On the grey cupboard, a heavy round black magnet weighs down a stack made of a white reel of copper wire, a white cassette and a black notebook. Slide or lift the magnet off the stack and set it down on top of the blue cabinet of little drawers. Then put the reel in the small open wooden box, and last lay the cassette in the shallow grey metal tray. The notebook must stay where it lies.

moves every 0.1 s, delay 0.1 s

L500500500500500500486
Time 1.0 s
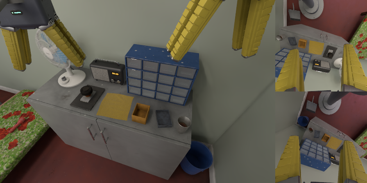C545 R535534307500600500401500489110e618497302 L447549321500600500401500489110e367522314

L499503504500496500500
L497509509501491499500
L493518519501482499500
L490526528502472498500
L488532535502465498500
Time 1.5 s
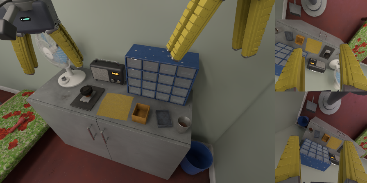C545 R535534307500600500401500489110e618497302 L444556328501600501406502465096e364528313

L487536538503461498500
L486538539503460498500
L486538538504460497500
L485539538504460498500
L485539538504460498500e496532500
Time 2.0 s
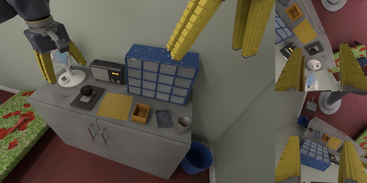C545 R535534307500600500401500489110e619497302 L437575347503600507452507413096e360543312

L486539538504460498500
L486540538504459497500
L486540537503460496500
L486540537503460494500
L486541536504460493500
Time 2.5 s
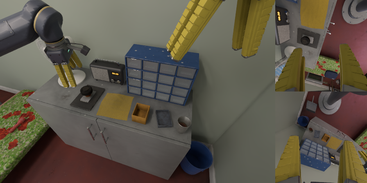C545 R535534307500600500401500489110e618497302 L429596366502599512522512403096e359559313

L485542536504460493500
L486542536503461493500e505537499
L486542536503461493500
L486542535504460493500
L485542534504460493500
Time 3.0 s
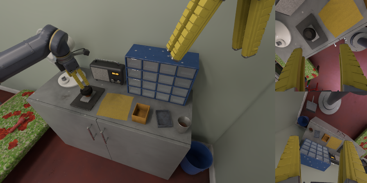C545 R535534307500600500401500489110e618497302 L422617385503598518581509442096e362577312

L486542533504462493500e510529501
L488540531503464493500e510522502
L490532525503470495500e508512503
L493522518503479497500e506507503
L496512511502488498500
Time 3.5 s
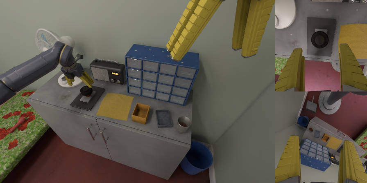C545 R535534307500600500401500489110e618497302 L415635398500597523600501495096e367586314

hold
hold
hold
L501501500501500500497
L501506501
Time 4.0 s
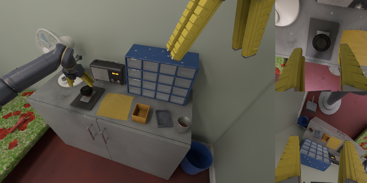C545 R535534307500600500401500489110e618497302 L415637400500597524600500499096e367587314

L500514503
L500524506
L501532507
L501532507
L500527506
